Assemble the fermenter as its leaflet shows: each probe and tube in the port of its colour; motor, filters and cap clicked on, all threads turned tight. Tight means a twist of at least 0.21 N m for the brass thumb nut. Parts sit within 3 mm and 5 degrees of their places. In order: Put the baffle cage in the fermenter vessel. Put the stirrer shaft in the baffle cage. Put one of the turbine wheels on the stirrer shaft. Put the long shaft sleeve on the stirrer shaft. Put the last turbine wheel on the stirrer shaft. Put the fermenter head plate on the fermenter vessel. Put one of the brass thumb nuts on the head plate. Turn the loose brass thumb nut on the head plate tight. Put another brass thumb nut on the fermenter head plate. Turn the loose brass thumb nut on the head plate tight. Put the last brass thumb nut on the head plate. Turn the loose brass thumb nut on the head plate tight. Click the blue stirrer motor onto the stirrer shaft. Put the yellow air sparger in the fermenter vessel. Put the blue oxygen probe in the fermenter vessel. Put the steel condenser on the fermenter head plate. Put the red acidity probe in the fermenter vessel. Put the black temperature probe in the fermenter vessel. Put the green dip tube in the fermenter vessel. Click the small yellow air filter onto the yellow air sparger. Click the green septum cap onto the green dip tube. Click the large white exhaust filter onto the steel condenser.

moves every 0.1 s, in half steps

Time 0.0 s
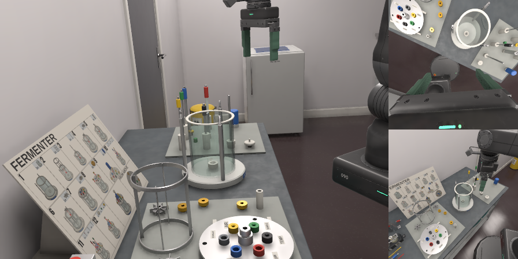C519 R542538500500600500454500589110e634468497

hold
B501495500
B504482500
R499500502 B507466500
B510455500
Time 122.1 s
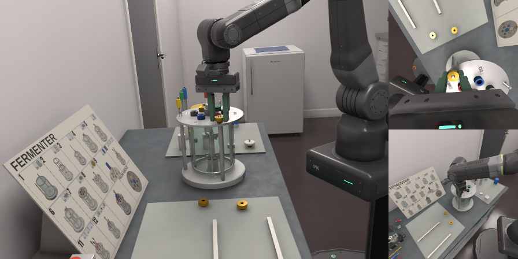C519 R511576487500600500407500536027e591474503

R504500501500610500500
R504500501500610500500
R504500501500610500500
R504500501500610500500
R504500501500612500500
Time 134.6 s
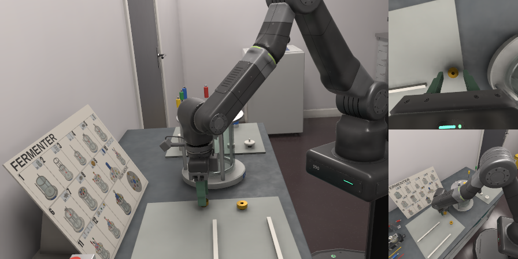C519 R497622460500600500512500599048e559498478

R502518501
R500510500
hold
R502500501
R502498501499500502475
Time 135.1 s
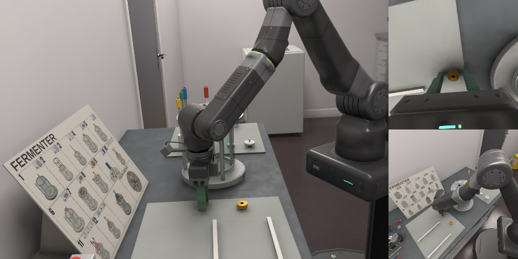C519 R496625460500600500512500599048e558499478

R502498501
hold
hold
hold
hold
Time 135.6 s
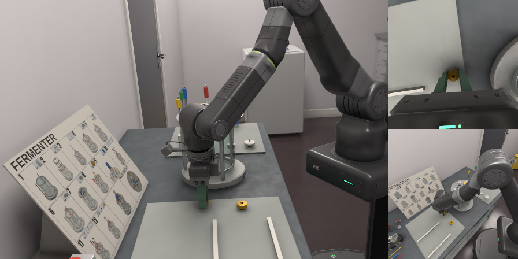C519 R497625460500600500512500599027e558499478

hold
hold
R502482501500500500494
R502462501500498500500
R496434505500492500500
R490416509500484500500
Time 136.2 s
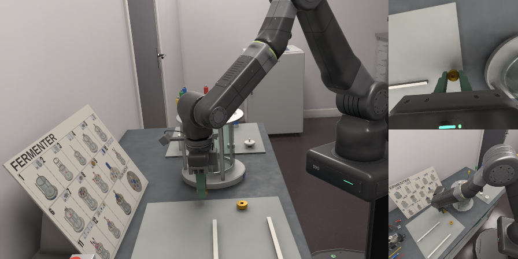C519 R496615460500600500508500600027e561495480

R481412516500474500500
R479420522500468500500
R476426527500464500500
R477428532500464500500
R478430539500464500500
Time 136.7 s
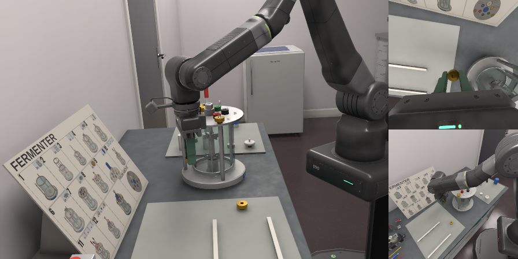C519 R490596466500600499480500598027e567489487

R480432541500462500500
R481438544502462501500
R482442547502464501500
R485446550500464500500
R488448553500464500500
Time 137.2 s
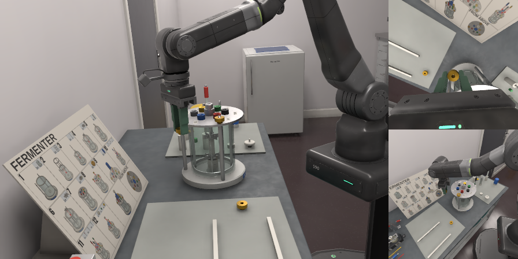C519 R485578480500600499445500583027e569485495

R490454558500464500500
R493460562502462501500
R497466563502462501500
R500470566500464500500
R503476570500464500500
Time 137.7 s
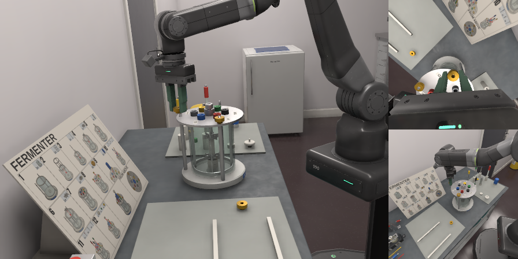C519 R483570495500600500422500562027e571482502

R503480570500464500500
R504488562502468501500
R505498549502476501500
R504506527500486500500
R502510511500494500500
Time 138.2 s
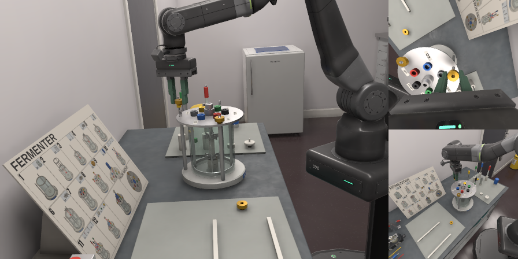C519 R484568510500600500409500541027e572481508

R503508503
hold
hold
hold
R501504498
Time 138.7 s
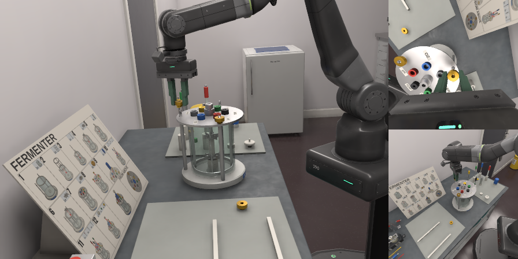C519 R484569510500600500408500540027e572481508

R501510498
R503514499
R504512500
R503512499
R503514499
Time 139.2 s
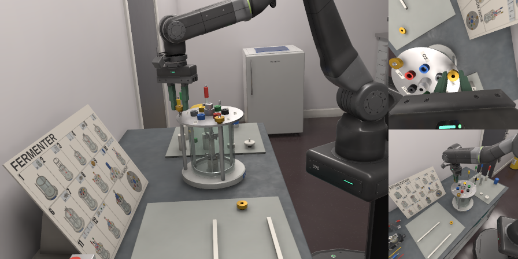C519 R483573510500600500408500540027e570482508

R502514501
R502512501
hold
R503502499
hold
hold
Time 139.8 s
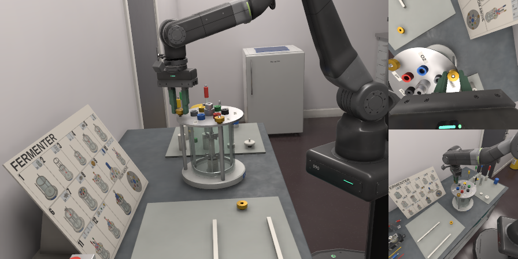C519 R483576510500600500408500540027e570483508

R502500501500526500500
R502500501500556500500
R502500501500584500500
R502500501500604500500
R502500501500612500500
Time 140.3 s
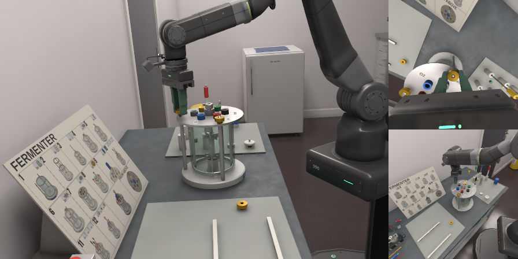C519 R484576510500600500454500589027e570483508

R502500501500614500500
R502500501500614500500
R502500501500614500500
R502500501500616500500
R502500501500616500500
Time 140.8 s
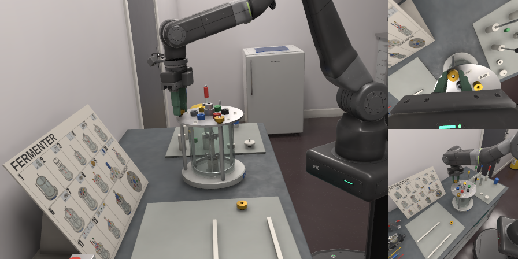C519 R484576510500600500556500583027e570483508

R502500501500614500500
R502500501500614500500
R502500501500616500500
R502500501500616500500
R502500501500614500500
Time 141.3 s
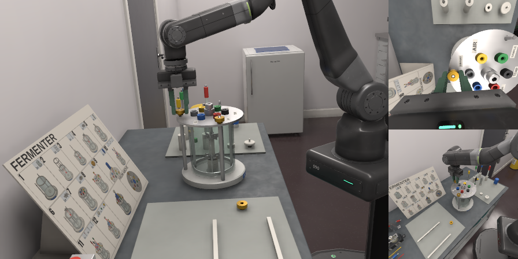C519 R483576510500600500600500491027e569483508

R502500501500614500500
R504500501500616500500
R504500501500612500500
R504500501500594500500
R504500501500570500500
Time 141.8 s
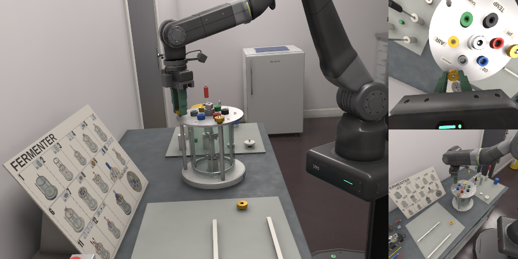C519 R483576510500600500549500413027e569483508

R504500501500538500500
R504500501500514500500
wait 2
R504500501500498500510
R504500501500498500506
hold
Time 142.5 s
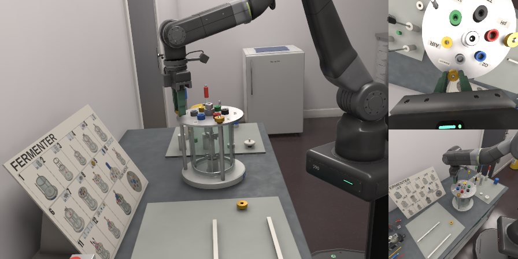C519 R483576510500600500539500408027e570483508

hold
hold
hold
R501498498500496500500
R503498499500474500500
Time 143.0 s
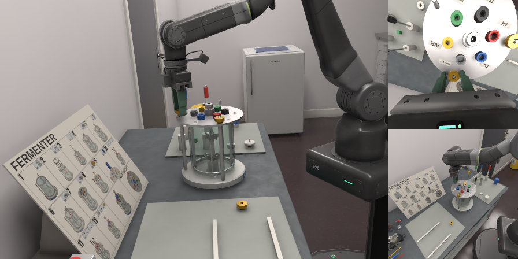C519 R483576510500600500542500409033e569483508

R503498499500448500500
R503498499500422500500
R503498499500402500500
R502498501500392500500
R502498501500390500500
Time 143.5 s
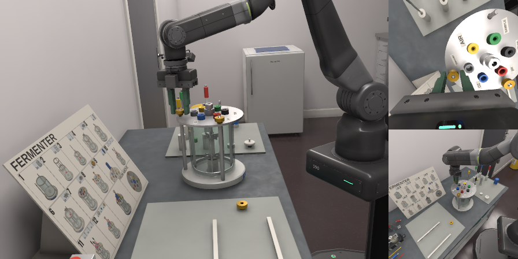C519 R483576510500600500595500470033e569483508

R502498501500390500500
R503500499500388500500
R503500499500388500500
R503498499500390500500
R502498501500390500500
